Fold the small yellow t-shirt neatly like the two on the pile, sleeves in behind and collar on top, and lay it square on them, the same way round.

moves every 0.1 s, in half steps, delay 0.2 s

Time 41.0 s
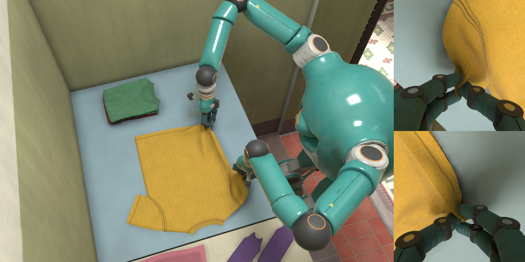C557 R505825470507598479549515586000t500494645i512506647m488502645e532733540 L534816411494597521402489519000t500507645i512495647m488496646e567744330

R492494498488528488500 L479490492516480499500
R490494497488528488500t500523486m500488493 L479490492516482499500
R490494497488528488500 L478492491514482498500
R492496498489528486500 L475492492514482498500
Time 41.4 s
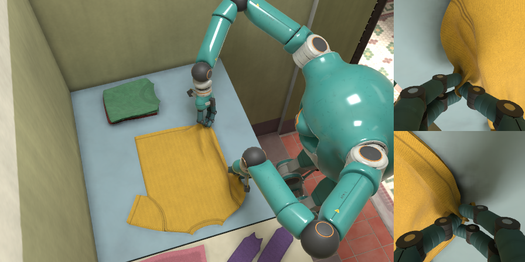C557 R503823469510595469568516572000t500495644i512507647m488496642e532735544 L530813409490595531401489503000t500507645i512495647m488496646e572745326

R492496498489526486500 L476492490515482496500
R490496497492526485500 L476494490515482496500
R490494497492526485500 L475494492515482496500
R490496497492526485500 L475496492515482496500e511504492
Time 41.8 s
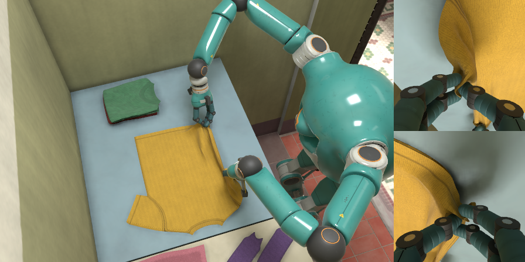C557 R501822468513591460582513555000t500495644i512507647m488496642e533737546 L525811408488591540401492489000t500507645i512495647m488496646e575747323

R489498499491526482500 L475496492515482496500e510502494
R490496497494526481500 L474496489513482495500
R490498497495524482500 L474498489512484495500
R493496496496516489500e499498497 L483498494509490495500
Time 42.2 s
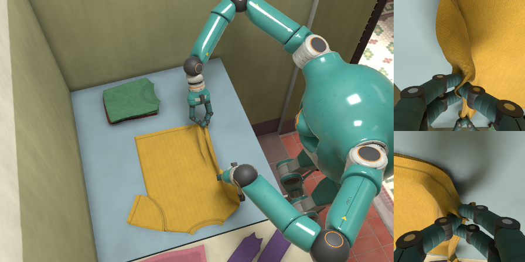C557 R499822468515587452593504537000t500495644i512507647m488496642e533739547 L519810406485586548403497475000t500507645i512495647m488496646e577748322

hold
R500500500498502499500
hold
hold
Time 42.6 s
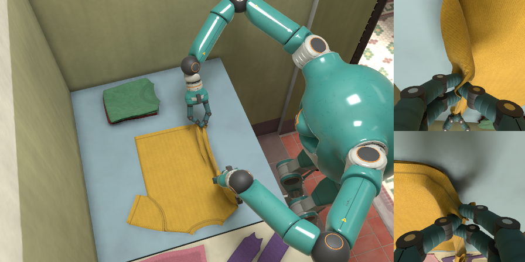C557 R498821467516585449595500530000t500495644i512507647m488496642e533739547 L517810405485585551404500471000t500507645i512495647m488496646e577749321

hold
R500500500500502500500 L498500499500498500500
R496498498499510493500 L488500496505492498500
R492498498498520486500 L479500492510486494500
R488500496497524483500 L474500489511484492500
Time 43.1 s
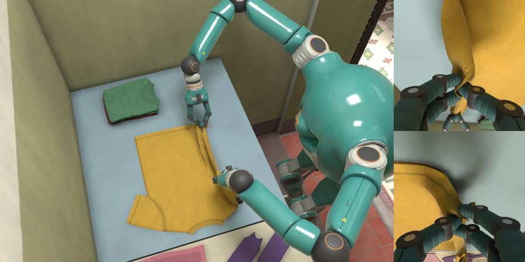C557 R498821467516584449596499528000t500495644i512507647m488496642e533739547 L516810405484585551405500469000t500507645i512495647m488496646e577749321

R488498496498524481500 L473500491511484492500
R490498497498524481500 L474502494509484491500
R490500497500524482500 L475502492507484490500
R490500497502524483500 L475504492507484490500
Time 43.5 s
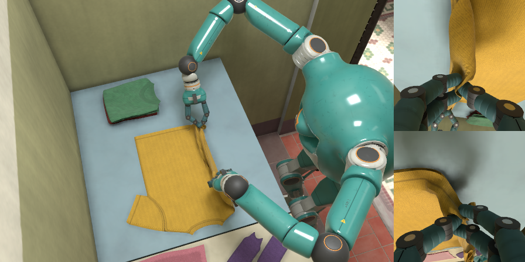C557 R495821466517581445598487511000t500495644i512507647m488496642e532741547 L511810403483581556409509459000t500507645i512495647m488496646e576751321

R490500497504524484500 L475504492507484490500
R491500496504524482500 L475506492505484489500
R491502496504522482500 L478506491503484490500
R490502497504524482500 L478506491503484490500
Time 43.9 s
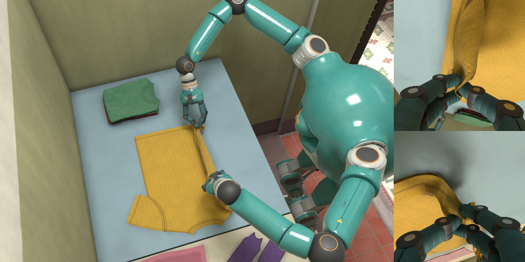C557 R493821466517580443596474493000t500495644i512507647m488496642e531741545 L505811402482580558416518449000t500507645i512495647m488496646e574753322

R492502498506524483500 L479506494503484490500
R493502496505524485500 L480508495504484488500
R493502496505524485500e495490487 L479508492504484488500
R492502498506522483500 L481510493504484488500
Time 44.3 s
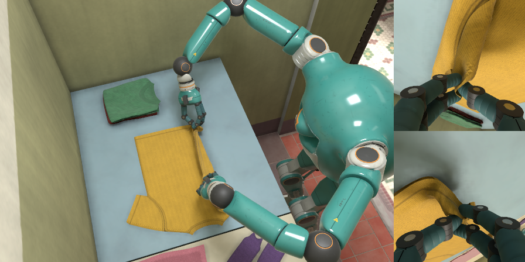C557 R491821465518580443589462475000t500495644i512507647m488496642e530740543 L500812400482580557424526440000t500507645i512495647m488496646e572753324

R493502496506522483500 L482510496503484490500
R493506496504524482500 L483510494503484490500
R492504498504524484500 L485510495504484488500
R496506500506524483500 L487512496504484488500
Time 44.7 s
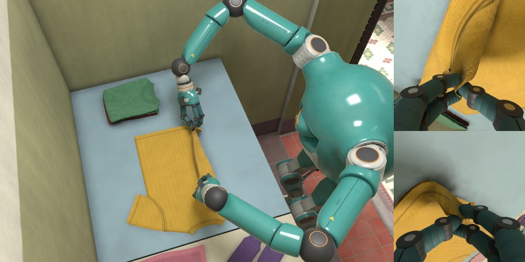C557 R490822464518580443578453459000t500495644i512507647m488496642e529739540 L496814399482580557434533432000t500507645i512495647m488496646e570754325

R496504498506524483500 L487512496504486488500
R495506497505524485500 L488514496503486490500
R495506497505524485500 L490514497503484490500
R496506498506522483500 L490514497504484488500
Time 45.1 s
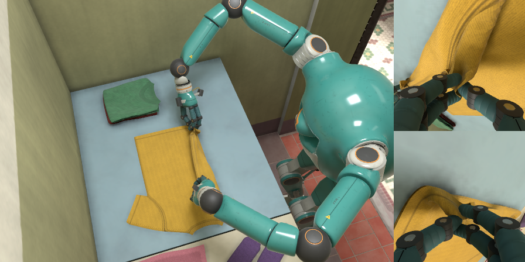C557 R489823464518580442562446444000t500495644i512507647m488496642e528738538 L493817398482580558445541427000t500507645i512495647m488496646e567756327

R498506499504522482500 L493514496504484488500
R498508499504524482500e499506502 L495514497504484488500
R497508501506524483500e499506502 L496514498504484488500
R499508502506524483500 L496516500503484490500
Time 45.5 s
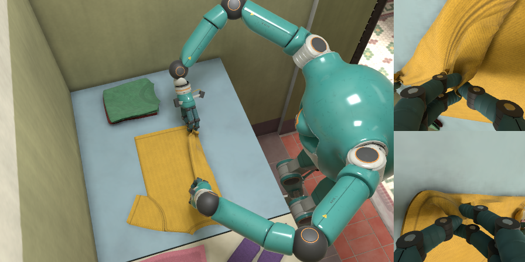C557 R488824464518580442544441432000t500495644i512507647m488496642e527739537 L492820397482580557458547422000t500507645i512495647m488496646e566757328

R501506498505522485500 L498516499503486490500
R498502499503514490500 L498508499503490495500
R500502500 L500502500501496498500
R500502500500500500500
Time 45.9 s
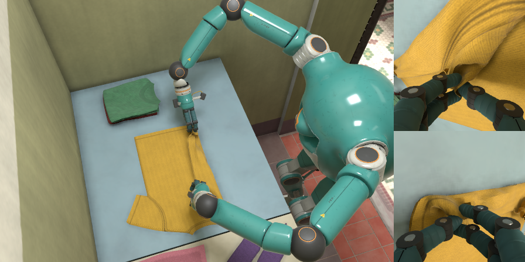C557 R488826464518580443525440424000t500495644i512507647m488496642e527739536 L491823397482580557471551419000t500507645i512495647m488496646e565758328

R500500500
hold
Rt500522486i500479489m500490494 L498500499t500475485i500520489
R499500502t500513492i500488493m500499498 L497500496t500484490i500511493m500510493
R496500504t500494499i500505498m500515503 L498502495t500504498i500493499m500492499
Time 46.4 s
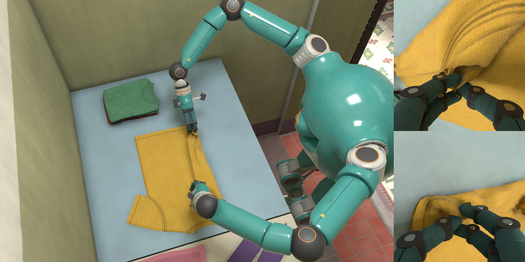C557 R488826464518580443524440424000t500495644i512507647m488496642e527739536 L491823397482580557471551419000t500507645i512495647m488496646e565758328

R495500506t500482501i500517500m500526504 L496502494t500518500i500481500m500480500
R496500504t500479502i500519501m500523504 L496502496t500521501i500480501m500479501
R496500504t500481502i500516501m500519502 L496500496t500518502i500483501m500483501
R495500506t500491501i500507500 L496500494t500507500i500493500m500492500
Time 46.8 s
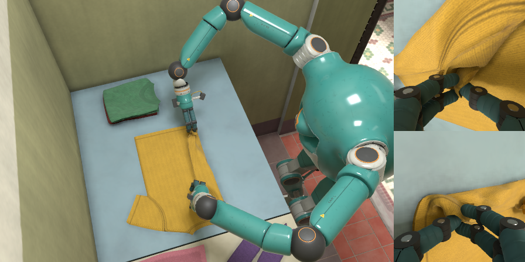C557 R487826465518580443524440424011t500486644i512516646m488512645e527739536 L490823396482580557471551419014t500516644i512485646m488485646e565758329

R492498512t500497500i500501500 L497500487t500501500m500498500
R491496518 L498498481
R488494525 L499496475
R486492529e505512518 L499494470
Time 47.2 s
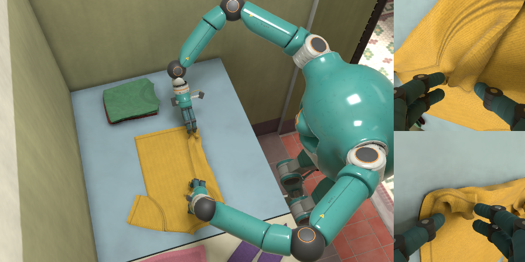C557 R485826467518580442524440424036t500473646i512526647m488525646e527740537 L489823394482580557471551419036t500527645i512474647m488474646e566758328

R484490528502500501500e505510516 L498490468
R485486526504500502500 L498486468498500499500e507488495
R488480523512500504500 L499482470493500496500
R488472519517500506500e508474497 L497472474487500496500
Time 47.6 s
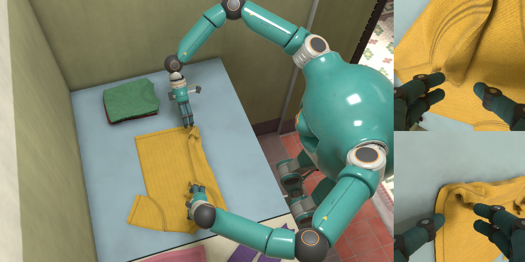C557 R482824473518580443524440423035t500473645i512525647m488525646e528741540 L489822388482580557471551419035t500526645i512474647m488474646e568758326

R491470513520500505500e506478496 L500472478483500494500
R490466511520500505500e506474492 L497466483484500496500
R494464508517500506500e507470490 L495464487487500496500
R496470504515500505500e506478492 L499468488487500496500
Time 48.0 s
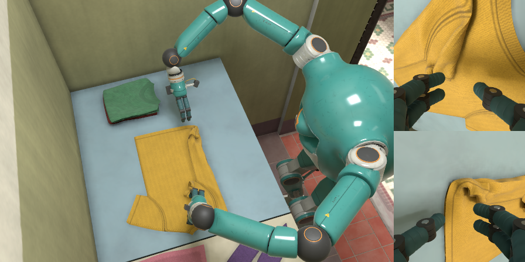C557 R480818477514587453526451417035t500473645i512525647m488525646e530735539 L489816382484586549473544414035t500526645i512474647m488474646e567751328

R497470501513500504500e503486495 L499468493488500496500
R497478501510500503500e504490497 L499476497493502496500
R498488499e501496498 L498486499496500498500
R500498500502500501500
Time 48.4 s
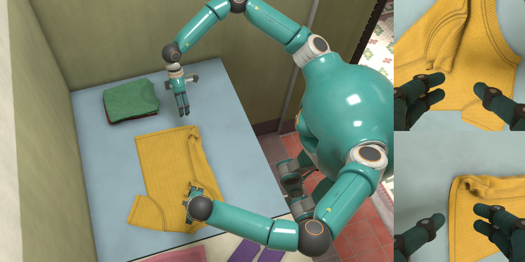C557 R479811478511592463528461412035t500473645i512525647m488525646e531731538 L488809380487590541474537411035t500526645i512474647m488474646e566747330

hold
hold
hold
L500500500
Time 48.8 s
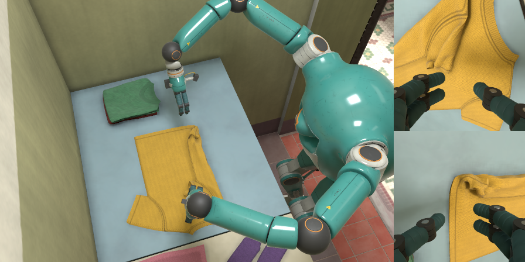C557 R479810478511593464528463412035t500473645i512525647m488525646e531731538 L488808380487591540474536410035t500526645i512474647m488474646e566746330

hold
R501502498
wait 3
R504500493504498502500t500492500i500509500m500509500 L502500505496504500500t500509500i500492500m500491500
R510498485509494504500t500488500i500513500m500513500 L506500510490506502500t500513500i500488500m500488500
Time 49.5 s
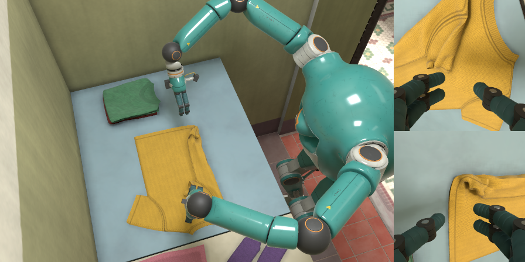C557 R479811478511593464528462412035t500473645i512525647m488525646e531731538 L488808380487591540474536410035t500526645i512474647m488474646e566746330

R512498479513490506500t500489500m500511500 L508500515486508502500
R514500476515488510500 L509500518483510503500
R517502475517486511500e497482474 L510500521479512501500
R519500471519486512500i500501500e495486473 L512502521477512502500
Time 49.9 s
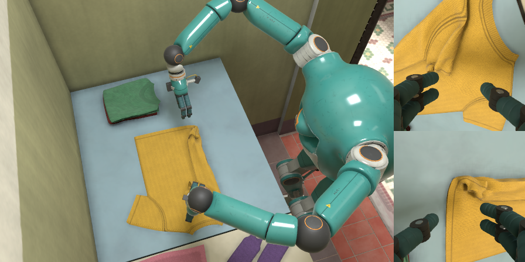C557 R481810474509595471534470411057t500462645i512537647m488536646e531728534 L490808382488593533470529409057t500538645i512464647m488464646e565744332

R518500469522484513500e495482464 L511502523474514503500
R520502469524482514500e495478455 L511502523474516503500
R519502471524480514500e495482455 L509504522472516502500
R516504472524480514500e494488457 L508506524470516503500
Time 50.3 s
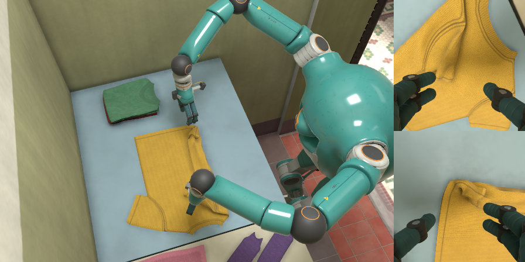C557 R485811468503599487547487412060t500461645i512538647m488538646e530724526 L492808386489598517460511409060t500539645i512462647m488463646e562739337

R515504474523480516500e496486454 L505506522470516503500
R513504478525480517500e499482448 L504506520470516503500
R512506481524482514500 L500510518471516504500
R510508485522484513500e497494456 L499512515474516503500
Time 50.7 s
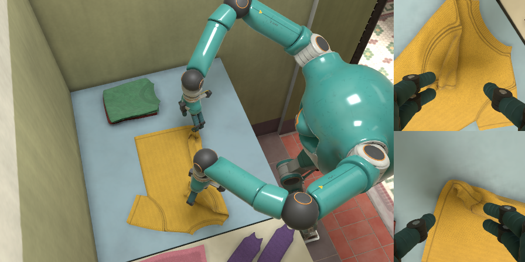C557 R488812463492600505560508420060t500461645i512538647m488538646e529721516 L493810390487599496449491414060t500539645i512462647m488463646e557735346

R507516490517486511500e492508471 L498518513481512502500
R504526491509492504500e489516481 L497524510487506500500
R502538492504498502500e487522482 L496536509
R498548495e486524484 L495546506
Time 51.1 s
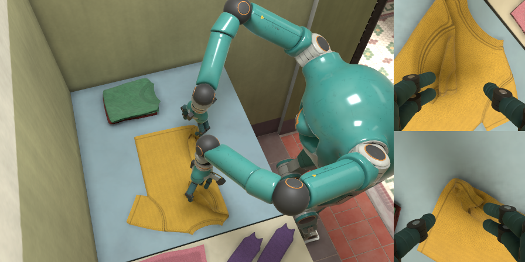C557 R490814460482597518567525430060t500461645i512538647m488538646e527721508 L493813393484597481441475423060t500539645i512462647m488463646e552735353

R498546495 L496544503
R497538496 L498536504
R499522497 L499520502
R500506500 L500506500
